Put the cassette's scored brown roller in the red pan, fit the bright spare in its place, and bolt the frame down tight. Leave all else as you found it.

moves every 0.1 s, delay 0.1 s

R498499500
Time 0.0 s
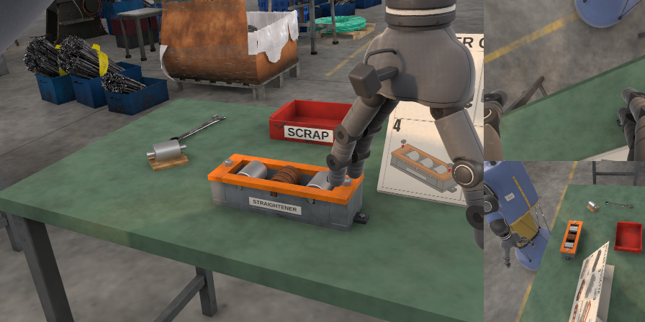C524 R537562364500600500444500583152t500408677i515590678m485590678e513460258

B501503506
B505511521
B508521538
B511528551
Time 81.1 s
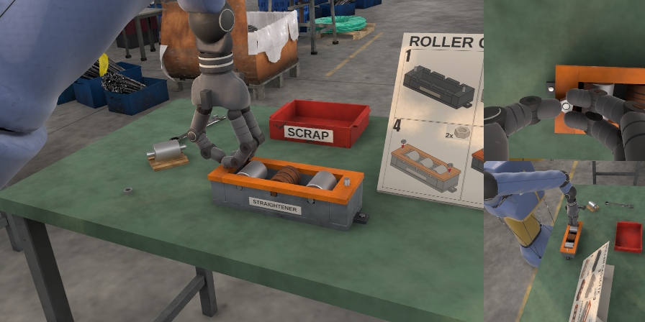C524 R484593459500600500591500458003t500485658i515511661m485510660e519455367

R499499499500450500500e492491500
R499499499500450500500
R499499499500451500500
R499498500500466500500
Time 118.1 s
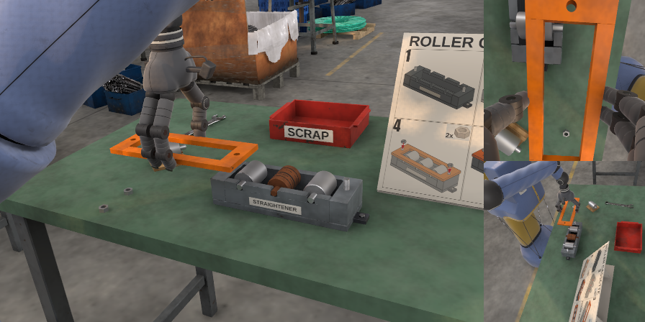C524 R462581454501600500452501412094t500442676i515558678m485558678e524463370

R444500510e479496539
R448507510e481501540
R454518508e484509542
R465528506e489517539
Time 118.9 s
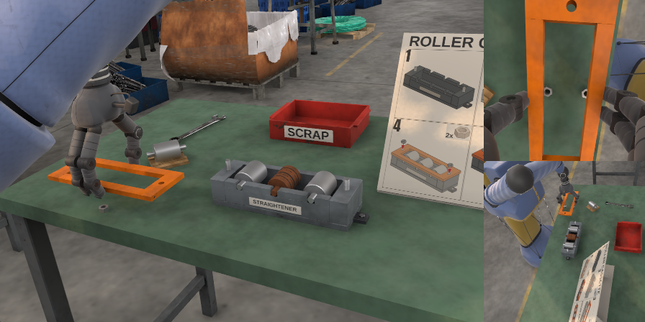C524 R429597461501600500452500412094t500442676i515558678m485558678e510467404

R498509500e503510505
R498506499e502507503
R498504500e502506502
R499502500e502505501
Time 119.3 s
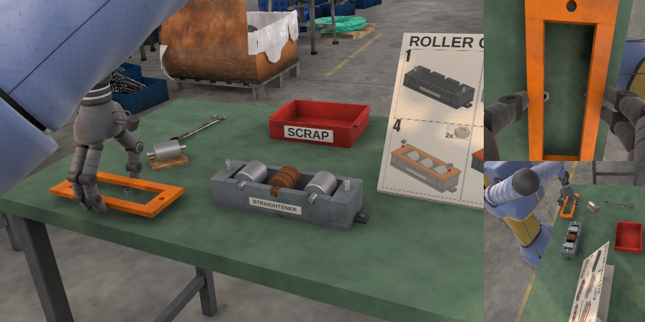C524 R428604461500600500452500412094t500442676i515558678m485558678e511472408

Re502503500
R499497500
hold
hold
hold
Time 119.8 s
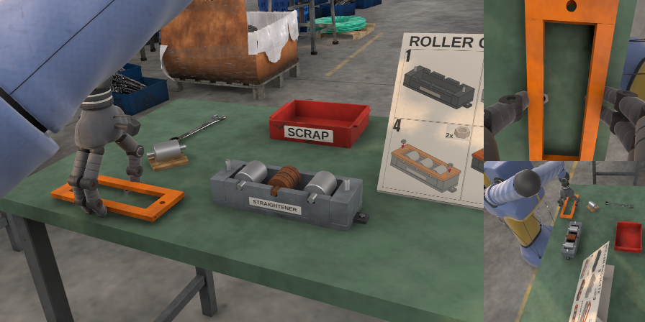C524 R428605461500600500452500412094t500442676i515558678m485558678e511473408

hold
R499497500
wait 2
R499500500t500518499i500486500m500486500
R499499500t500503500i500498500m500498500
R499498499t500499500i500501500m500501500
Rt500498500i500503500m500503500
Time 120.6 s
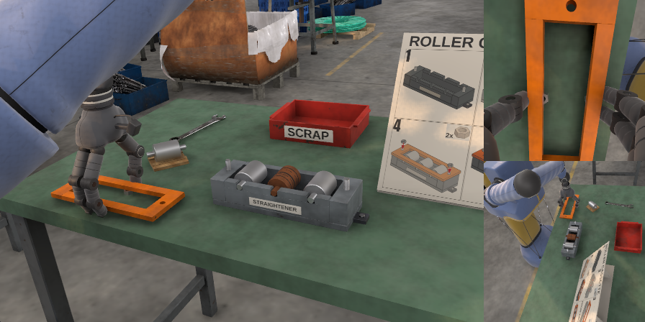C524 R428606461500600499452499412095t500441677i515559678m485559678e512474409

R499497499t500497500i500504500m500504500
R499496500t500494500i500506500m500506500
R500491500t500494500i500503500m500503500
R502484500500501500500t500497500e501489488
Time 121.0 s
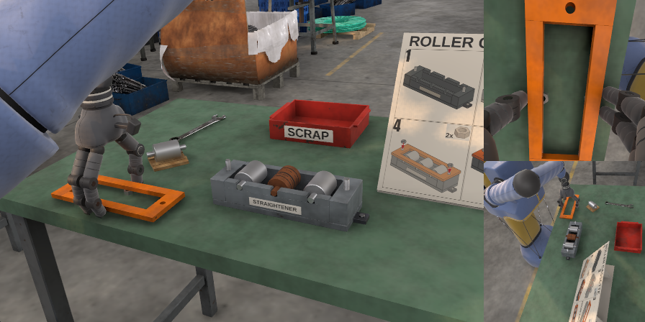C524 R428605461500600500452500412104t500437677i515563678m485563678e512473408

R507472499
R513461497500502500500
R524458495500502500500
R535463494499503500500
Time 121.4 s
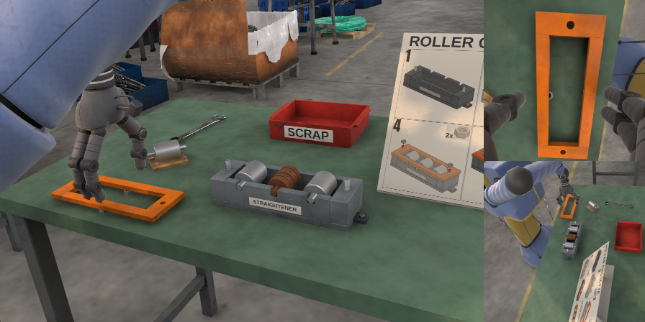C524 R431594460500600500451500413108t500434677i515564678m485564678e513466399

R546475493499503499500e519492454
R551486492e521498455
R553494491500502499500e522505458
R554498491500503499500e522509459
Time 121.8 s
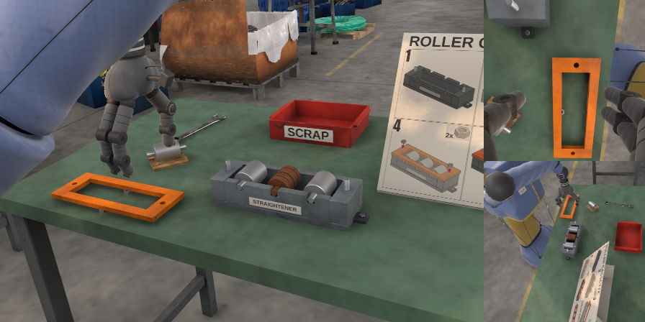C524 R450583457500600500448500415108t500434677i515564678m485564678e520463380

R554499490e520510461
R554499491499502499500e518510464
R554499491500502499500e516510465
R554500491500503499500e514510466
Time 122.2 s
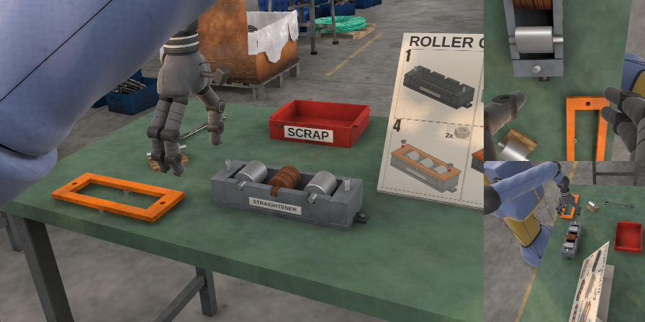C524 R473583453499600500445500416108t500434677i515564678m485564678e528466362

R555501490e512511469
R554503491500502499500e511512472
R548510492500502498500
R539517493500502498500
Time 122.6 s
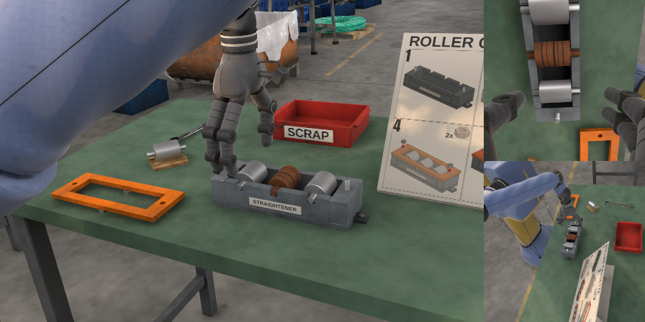C524 R497583448499600500443499418108t500434677i515564678m485564678e534471348

R524522496
R510523498500501499500
R502521500
R499516500
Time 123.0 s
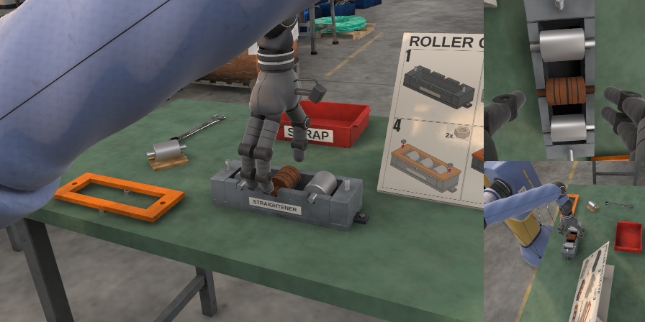C524 R509592446499600500441500419108t500434677i515564678m485564678e538478344

R498508500500500499500e501503504
R498502500
hold
hold
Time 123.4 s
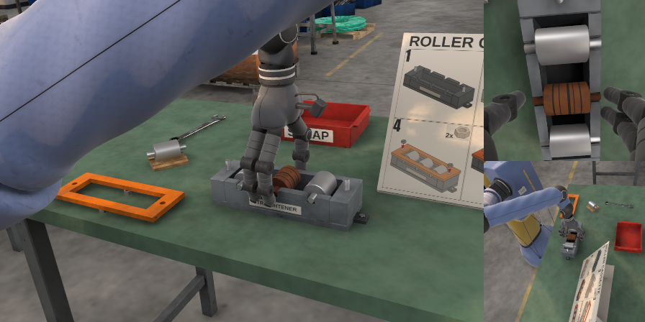C524 R509597446500600500441500419108t500434677i515564678m485564678e538479346

hold
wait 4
R499498500t500526500i500480500
Rt500522502i500483501
Rt500530497i500481500
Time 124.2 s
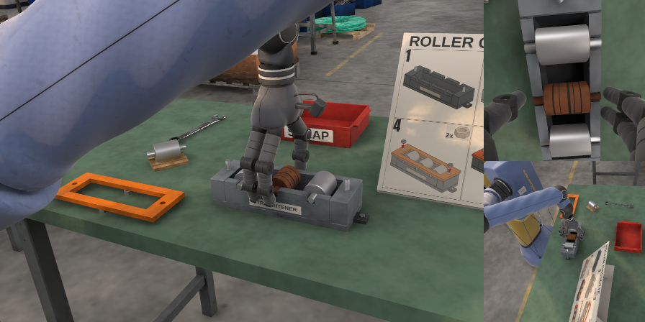C524 R509597446500600500441500419100t500440677i515560678m485564678e538479346

Rt500529494i500481499
Rt500529494i500480499
Rt500526495i500477499
Ri500476498
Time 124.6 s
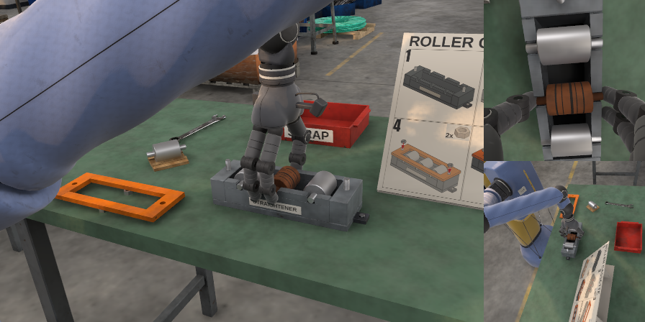C524 R509597446500600500441500419086t500453677i515558679m485564678e538479346

Rt500524495i500475498
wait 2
R498495500
R499492501
R499487501
R499482501
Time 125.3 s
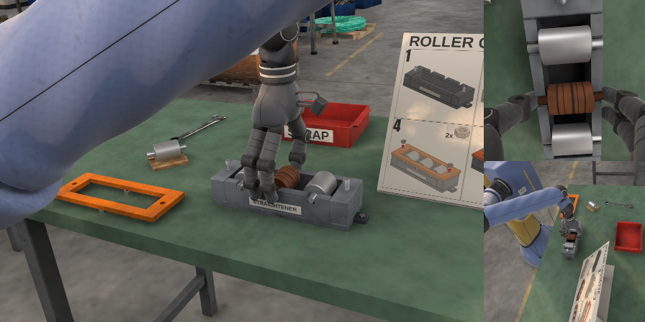C524 R509596447500600500441500419085t500454677i515560679m485564678e538479346

R499479501
R499478502500498500500
R500473507500491500500
R502471514499484500500e490484508
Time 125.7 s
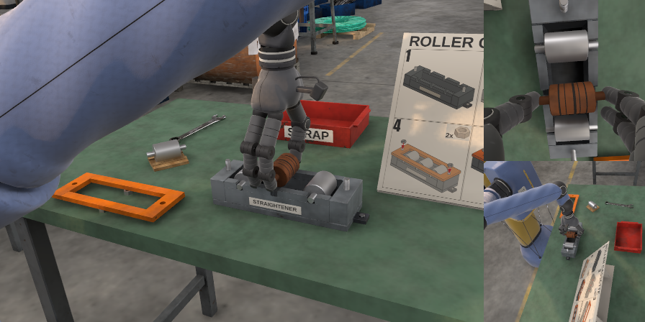C524 R509589447500600500442500419084t500456677i515561679m485564678e537476344

R506474527499478499500e488483521
R510480539500474499500e487486532
R513487548500475500500e487491540
R514493551500478500500e487495544
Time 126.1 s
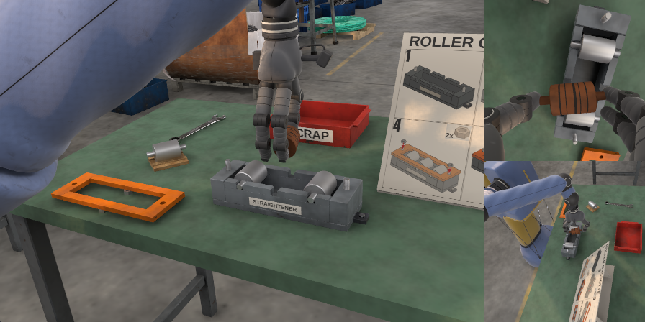C524 R512580458500600500468500405084t500457677i515562679m485564678e532469352

R514496552500478499500e486497546
R515497552501476499500e485498547
R515496552501474499500e483499547
R515496551501474499500e481500547
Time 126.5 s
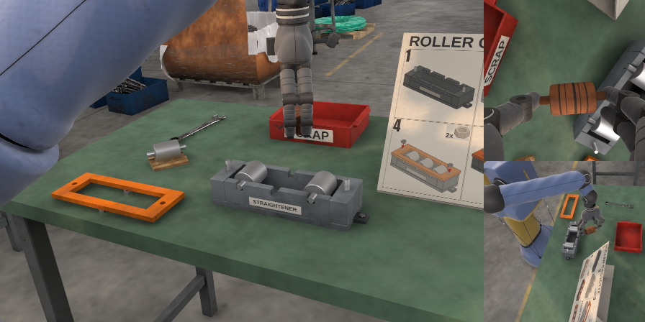C524 R519579480499600499502499400084t500457677i515562679m485564678e526467372

R514497552501475499500e478502549
R514497552501475499500e476504550
R515497552501476499500e474507551
R515497552501476499500e471509552
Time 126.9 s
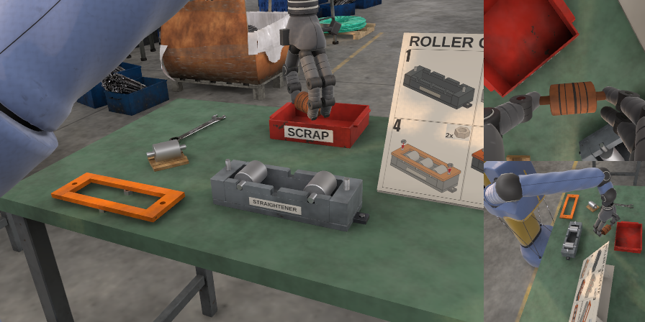C524 R526579501499600499539499408084t500457677i515562679m485564678e517467393

R514500550501477498500e475518551
R513503546502478498500e480525548
R511509537501480499500
R509510528501481499500e486524534
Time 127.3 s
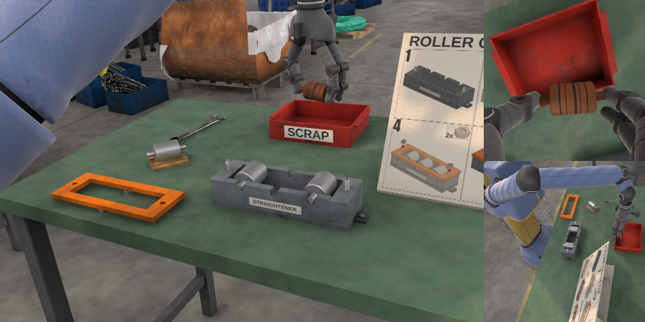C524 R533580522499600499568500427084t500457677i515562679m485564678e506473414

R504508518501486498500e494521522
R502506510501491498500
R500502504501495499500
R499498501
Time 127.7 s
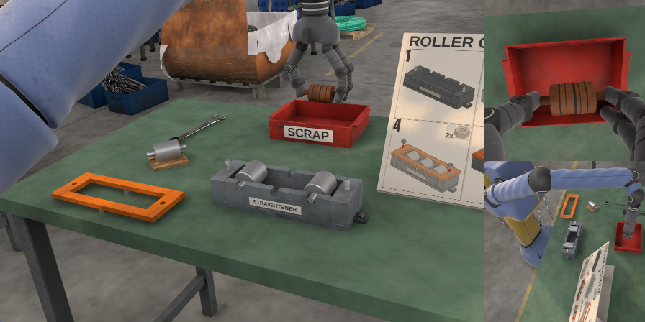C524 R536585531500600500582500443084t500457677i515562679m485564678e503480424

hold
R499497499500501499500
R499498499
R498502499
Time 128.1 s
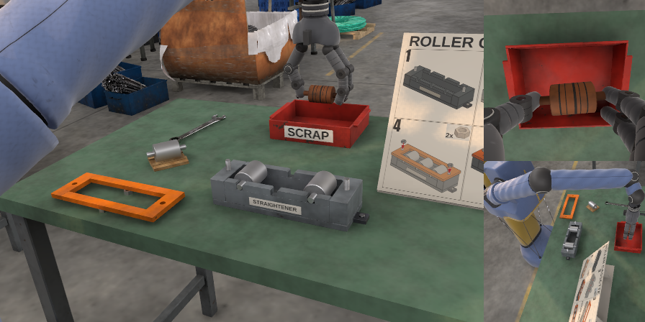C524 R536585532500600500583500444084t500457677i515562679m485564678e503480424

R498507499
R497515498500501500500
R497522497500502500500
R498524498
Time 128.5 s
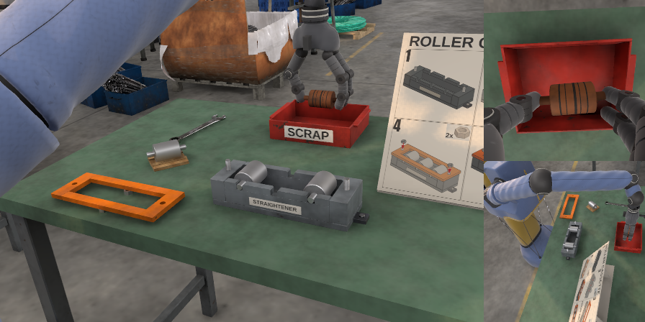C524 R536589532500600500583500444084t500457677i515562679m485564678e504482424

R499520499
R498514499
R498509499
R498504500
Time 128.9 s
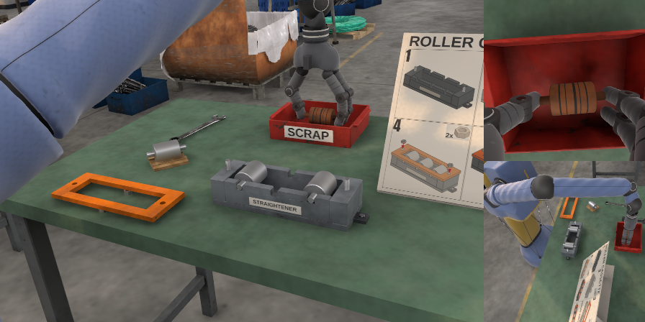C524 R536600531500600500582500442084t500457677i515562679m485564678e508487424

R498503500
R498501500
hold
hold
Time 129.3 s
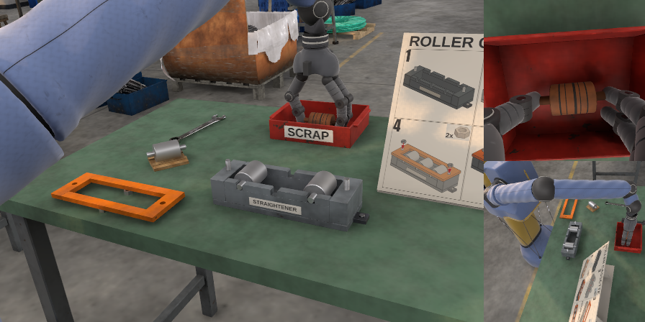C524 R536603531500600500582500442084t500457677i515562679m485564678e508489424

R499498499t500516497i500479499
Rt500505499i500493500
R499496500t500499500i500501500m500501500
Rt500498500i500502500m500503500
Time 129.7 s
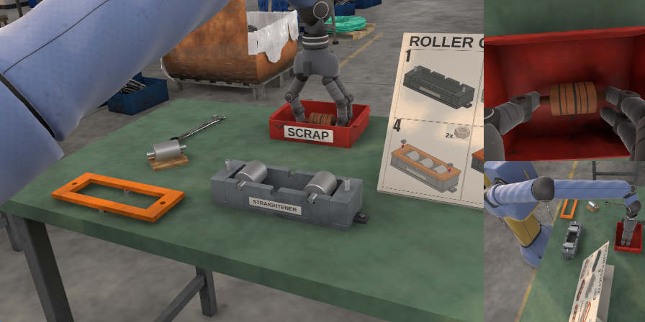C524 R536603531500600500582500442085t500456677i515563678m485564678e509489424

R498496500t500497500i500503500m500504500
R498498499t500496500i500503500m500505500
R498498499t500482500i500510500m500509500
R499497500t500481500i500508500m500506500
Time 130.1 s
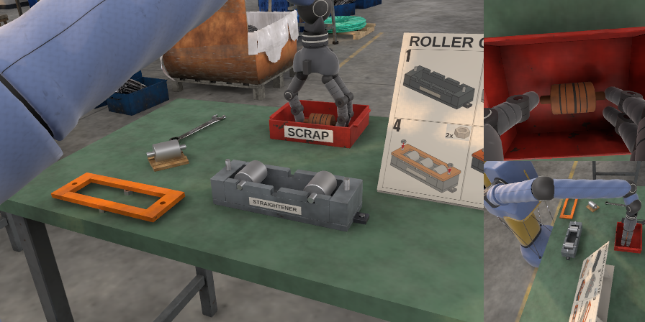C524 R536602531500600500582500442094t500452677i515567679m485569678e508488424

R499491500i500504499m500501499
R499484500t500494499i500498499m500496499
R498474499i500495500m500494500
R498467499i500494500m500494500
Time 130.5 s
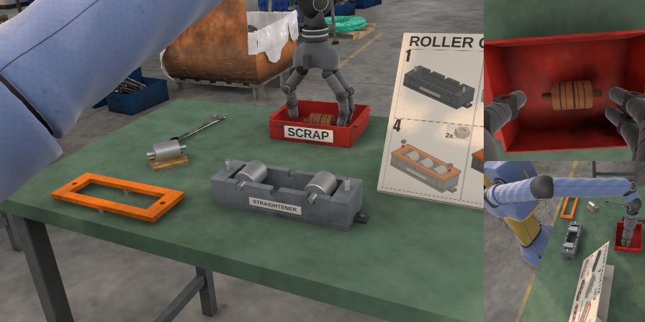C524 R536598531500600500582500443114t500435677i515571678m485570678e508487424

R498470500i500494500m500495500
R499480500
R499490500
hold
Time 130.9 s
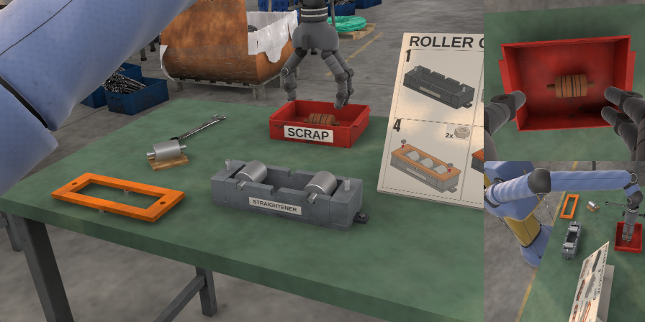C524 R536587531500600500582500442109t500434677i515565678m485565678e504481423

hold
R493497498500502500500t500501500i500495500m500495500
R485495495500504500500t500509500i500488500m500487500
R473494491500506500500t500510500i500487500m500487500
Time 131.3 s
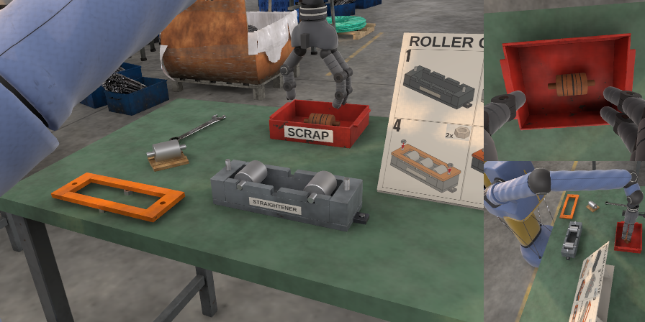C524 R534587531500600500581500441105t500435677i515562678m485562678e504481423

R462494487500507500500t500509500i500488500m500487500
R454495485500508500500t500506500i500488500m500488500
R450497483499508500500t500505500i500490500m500495500
R447499483499508500500t500506500i500495500m500495500
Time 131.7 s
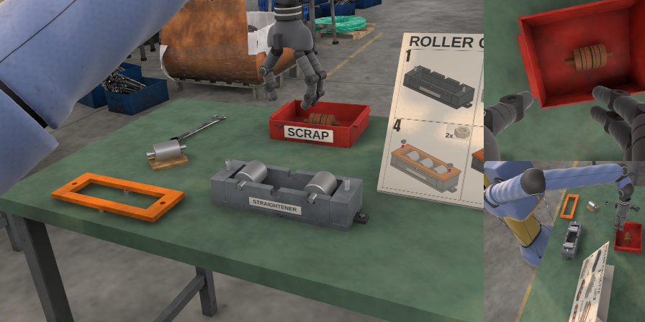C524 R519585525501600501574500433079t500445677i515547678m485546678e508476416

R446499482500508501500t500511500i500497500m500496500
R446498482500509501500t500506500i500495500m500494500
R446498482499509501500t500502500i500498500m500498500
R447499483499509501500t500504500i500497500m500497500
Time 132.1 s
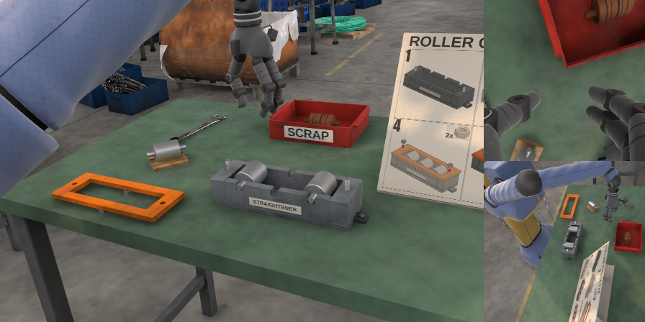C524 R496585518501600501565500424065t500454677i515541678m485541678e510474410

R447500483499509501500t500513498i500491499m500491499e500499500
R446499482499510501500t500503500i500499500m500498500e491488500
R446499482500509501500t500498500i500503500m500503500e488486501
R447500483500508501500
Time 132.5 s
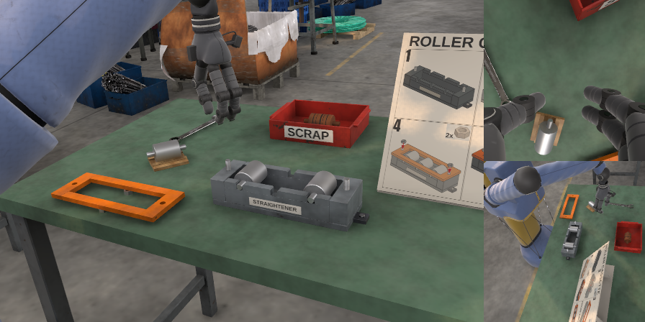C524 R474585511501600500554500416054t500461676i515537678m485537677e509471409

R448501483499508501500
R452504484499508501500
R457507486499508501500
R468507490500506501500
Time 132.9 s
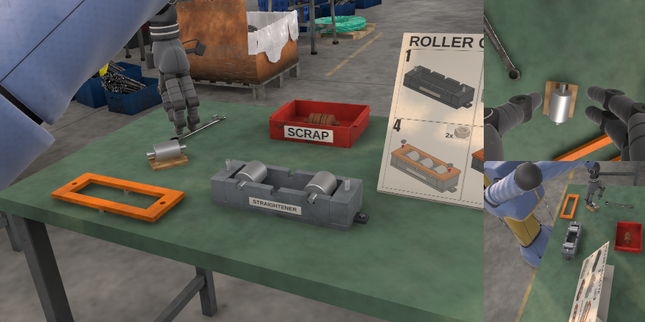C524 R454586504501600500543500410061t500457676i515541678m485541678e506469411

R480506494500504501500
R491503497
R496501499499501500500
hold
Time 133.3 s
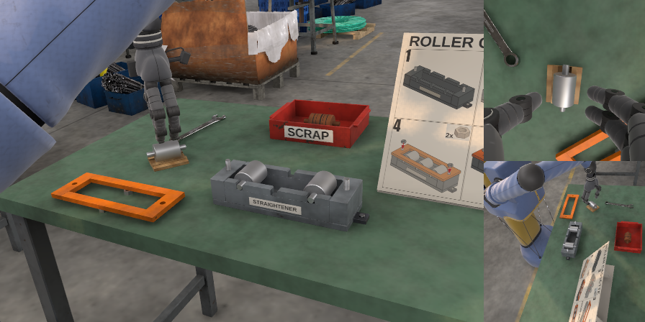C524 R447589502500600500539500408062t500457676i515541678m485541678e506471414

hold
R500503500t500504500i500497500m500496500
R500508501t500503500i500498500m500498500
R500514501t500512498i500491499m500491499e503508504
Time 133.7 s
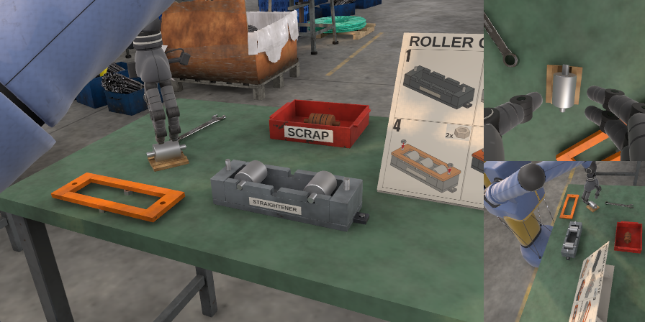C524 R447590502500600500538500408059t500459676i515540678m485540678e505472415

R500516501500501500500t500503500i500497500m500498500e503509505
R500516501t500511498i500491499m500491499e504511505
R499514500t500496501i500503501m500502501e505511504
R499512500t500495501i500503501e504510504
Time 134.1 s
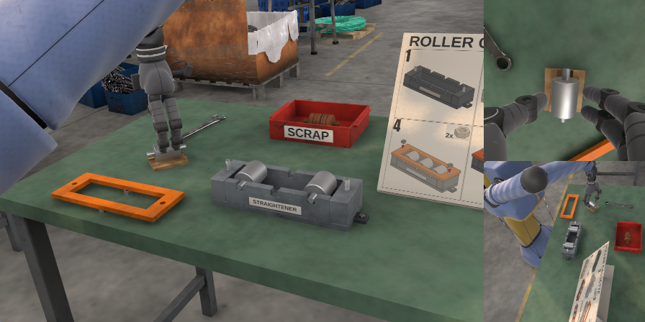C524 R448597503500600500537500407043t500468675i515533677m485533677e506475417

R499509500e503507503
R499505500i500502500
hold
R498499500
